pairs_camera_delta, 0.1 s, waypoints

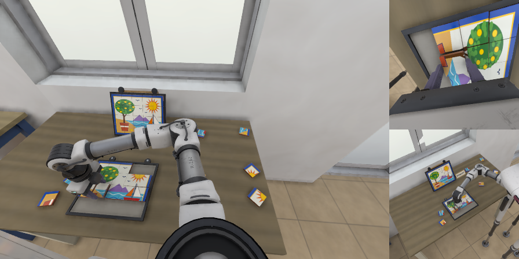R -388 238 597, -1 70 71, 8 -71 70, 54. Base. Camera 634, 0 -70 -71

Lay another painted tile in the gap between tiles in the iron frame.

position x=+0 y=+0 z=+0 rotation rx=+0.0 ry=-3.5 rz=+3.5 grip=-9 | base forward=+0 left=+0 turn_left=+0.0
